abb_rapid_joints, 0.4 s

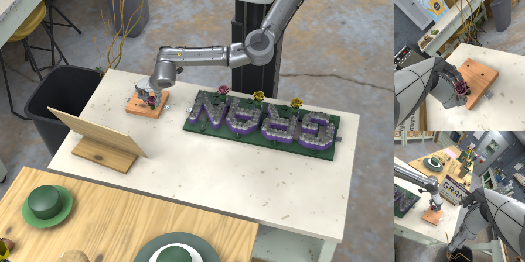R joints 13 111 25 130 -77 78 -129, 384 -302 468, 0 0 -100, 100 0 0, 104, tips 9 -10 133, 25 112 135, 7 113 135, -11 113 131. L joints 69 7 -68 68 89 -58 -40, 594 -208 69, 0 0 -100, 24 97 0, 37, tips 14 -24 134, 26 -77 135, 7 -77 135, -11 -43 68. Torso joints 871. Base. Camera 1744 552 1460, -58 -29 -76, -39 92 -5
T_ROB_R: MoveAbsJ [13.0,111.2,24.9,130.4,-77.3,78.3,-128.7], vmax, fine, tool0;
T_ROB_R: g_MoveTo 103.7;
T_ROB_R: Set_thumb [8.8,-10.0,133.1];
T_ROB_R: Set_index [24.9,112.2,134.9];
T_ROB_R: Set_middle [6.5,112.7,135.3];
T_ROB_R: Set_ring [-11.4,113.1,131.3];
T_ROB_L: MoveAbsJ [68.8,6.6,-68.0,67.5,88.6,-57.6,-40.5], vmax, fine, tool0;
T_ROB_L: g_MoveTo 36.9;
T_ROB_L: Set_thumb [14.2,-24.0,133.7];
T_ROB_L: Set_index [26.1,-76.8,135.5];
T_ROB_L: Set_middle [7.0,-77.3,135.1];
T_ROB_L: Set_ring [-10.7,-43.2,68.5];
Set_torso [871.0];
Set_base [0.0,0.0,0.0];

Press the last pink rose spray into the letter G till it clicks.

T_ROB_R: MoveAbsJ [13.0,111.1,25.0,130.4,-77.3,78.3,-128.7], vmax, fine, tool0;
T_ROB_L: MoveAbsJ [71.3,8.7,-66.2,72.0,89.0,-60.0,-36.5], vmax, fine, tool0;
T_ROB_L: g_MoveTo 21.9;
T_ROB_L: Set_thumb [15.1,-40.1,130.0];
T_ROB_L: Set_index [24.8,-68.6,133.7];
T_ROB_L: Set_middle [6.1,-69.3,132.1];
T_ROB_L: Set_ring [-10.7,-43.2,63.8];
Set_base [0.1,-0.1,0.0];
